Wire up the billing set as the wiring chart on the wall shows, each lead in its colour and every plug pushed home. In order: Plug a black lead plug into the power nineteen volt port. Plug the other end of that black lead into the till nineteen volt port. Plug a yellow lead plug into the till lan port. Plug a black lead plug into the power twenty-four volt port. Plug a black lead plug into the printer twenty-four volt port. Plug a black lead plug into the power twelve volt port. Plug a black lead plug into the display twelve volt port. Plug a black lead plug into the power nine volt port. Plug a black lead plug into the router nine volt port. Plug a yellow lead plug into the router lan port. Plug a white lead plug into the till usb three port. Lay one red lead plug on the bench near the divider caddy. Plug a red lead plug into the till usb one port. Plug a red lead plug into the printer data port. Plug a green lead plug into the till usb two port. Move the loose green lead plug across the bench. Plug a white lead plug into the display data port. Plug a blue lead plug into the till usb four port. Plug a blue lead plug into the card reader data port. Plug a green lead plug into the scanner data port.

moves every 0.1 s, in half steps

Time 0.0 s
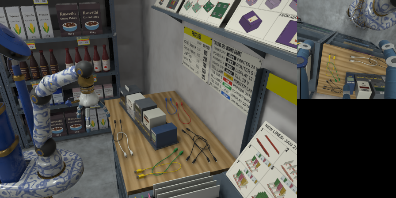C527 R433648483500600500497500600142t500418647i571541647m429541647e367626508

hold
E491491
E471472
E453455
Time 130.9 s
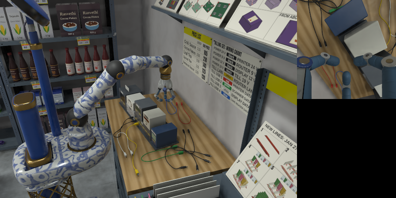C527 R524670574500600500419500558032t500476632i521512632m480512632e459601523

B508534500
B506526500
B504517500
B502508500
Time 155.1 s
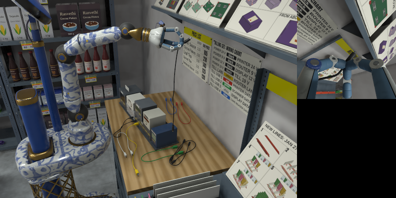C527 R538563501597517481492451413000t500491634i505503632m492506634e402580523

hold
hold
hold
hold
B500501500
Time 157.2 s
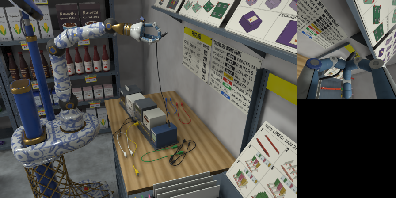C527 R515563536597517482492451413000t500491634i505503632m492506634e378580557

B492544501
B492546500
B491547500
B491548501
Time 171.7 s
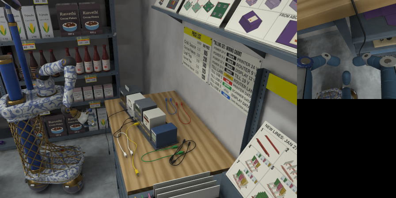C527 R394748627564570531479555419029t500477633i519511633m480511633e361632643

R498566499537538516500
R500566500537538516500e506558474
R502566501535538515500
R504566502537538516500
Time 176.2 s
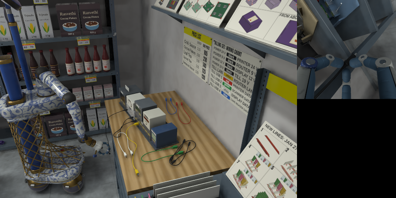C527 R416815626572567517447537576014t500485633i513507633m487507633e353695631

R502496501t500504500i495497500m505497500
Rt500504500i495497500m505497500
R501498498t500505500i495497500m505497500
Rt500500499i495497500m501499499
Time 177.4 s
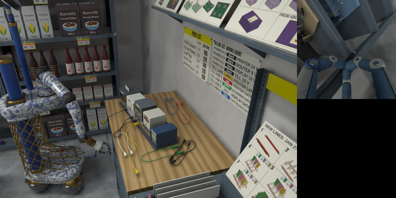C527 R415814626572567517447537576001t500490633i505502632m492505634e354693630

R476468490496496498500t500511492m515491487
R473460491490490497500e510454489
R477452493481482497500
R481446497476472495500
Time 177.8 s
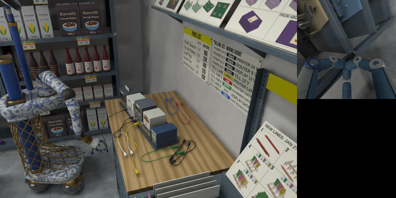C527 R410805624572567517442544569000t500490633i505502632m492505634e355683628

R484442501470466494500
R487440505464462491500
R487440505464462491500
R487438505464460491500
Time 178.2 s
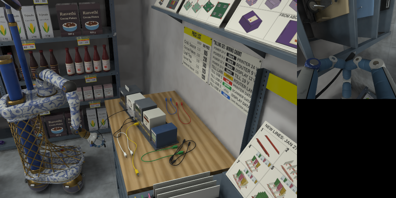C527 R406792625571568519431561538000t500490633i505502632m492505634e359670630

R487438505462460490500
R486438506462460490500e519444529
R486438506464458491500e519448534
R487438505464458491500e514446531
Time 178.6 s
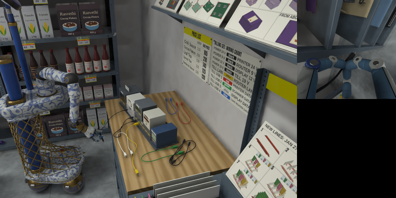C527 R403778626569569521430571497000t500490633i505502632m492505634e363657636

R487436505462460490500
R487436505463460489500
R490436506465458489500
R492436507465458489500
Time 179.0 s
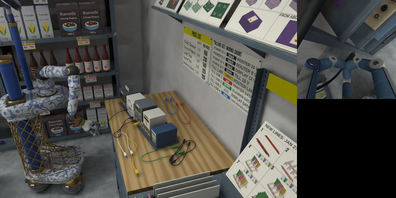C527 R400764627567570523442570457000t500490633i505502632m492505634e365645642

R496434509465460489500
R499430511465460489500
R500430513466458488500
R501430512466458488500
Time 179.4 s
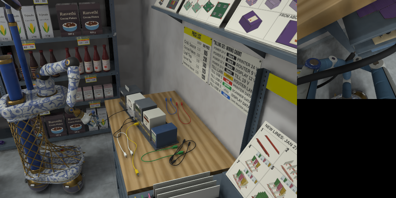C527 R399751629566571524463559428000t500490634i505502632m492505634e364632650

R501430512468460489500
R501430512468460489500
R501430512466458488500
R501428512466458488500e480450541
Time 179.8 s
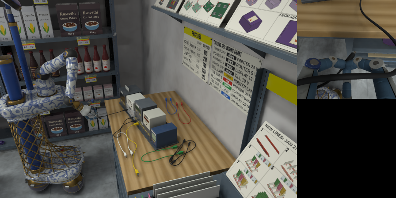C527 R399734631564572527498537407000t500490634i505502632m492505634e360619658

R501430512468460489500
R502432514468458489500
R508436520467458486500
R515446528467458486500
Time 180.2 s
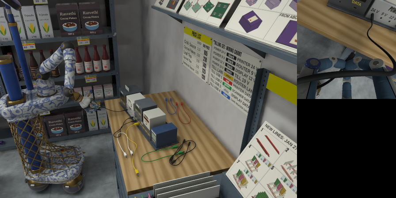C527 R400719635562573528530510405000t500490634i505502632m492505634e354608667

R533466545469460487500
R550486561470462485500
R560504572471466486500
R565516577475470488500
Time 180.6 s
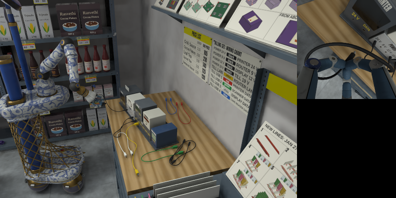C527 R410715647562573529556485419000t500490634i505502632m492505634e353605676

R565520577477472488500e519520552
R561522570478474489500e522524551
R552528557484480492500
R544532542490488493500
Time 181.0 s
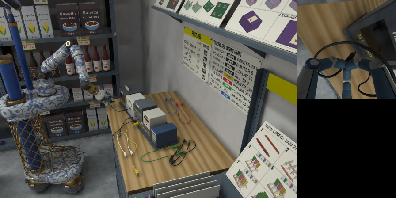C527 R423720662561574530569469435000t500490634i505502632m492505634e357611686

R533532528
R522528513498500499500
R511516505
hold
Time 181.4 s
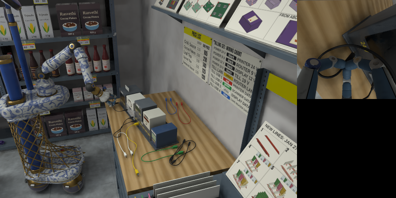C527 R429726666561573529570466438000t500490634i505502632m492505634e361616688

hold
hold
hold
R496500494
R495500487
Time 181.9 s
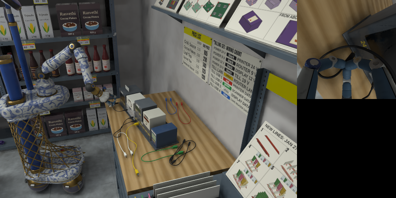C527 R428726665561573529570466437000t500490634i505502632m492505634e361616688

R495500484
R494500486
hold
hold
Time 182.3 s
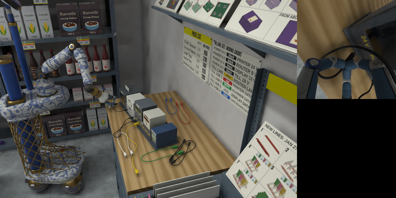C527 R427726663561573529570466437000t500490634i505502632m492505634e361616686

hold
R509500509501504498500t500514490i485492487m519488483
R518502518501508498500t500514489i484492486m519488482
R521504521501508498500m520488481
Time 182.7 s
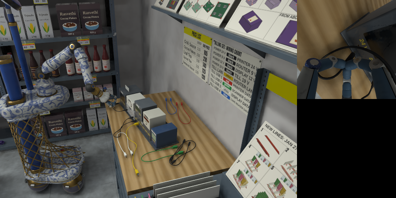C527 R430727665563573527568466435000t500490634i505502632m492506634e361616688

R519502520501508498500t500515488i484491485
R514500516501506498500
R511500510
R509500504
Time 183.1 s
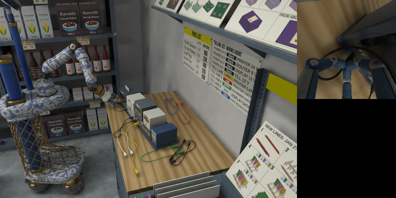C527 R433727668564572526565466432000t500490634i505502631m493506634e361617690

R508500502
R509500504
R511500505
hold
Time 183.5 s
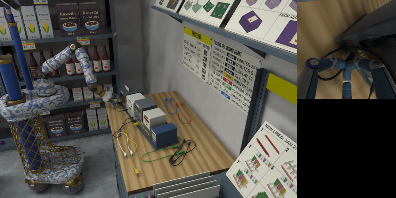C527 R434727668564572525565466432000t500490634i505502631m492506634e362617690

hold
hold
R511500505
R514500507
R515500510
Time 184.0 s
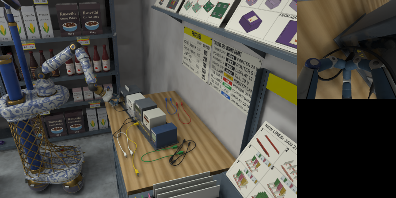C527 R434727668564572525565466432000t500490633i504502631m492506634e362617690

R517500511
hold
hold
hold
R504500504t500515489i485492487m520488482
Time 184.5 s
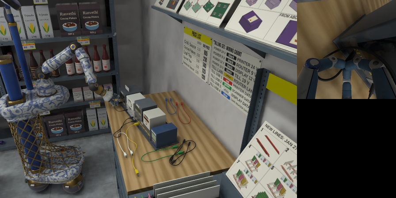C527 R435727669564572525565466432000t500490633i504502631m492505634e362617691

R501500503t500510492i490495491m514491487
R500502500t500500497i502501498m502498494
R498500499t500493499i510506501m494503498
R498500499t500492500i511507502m492504499
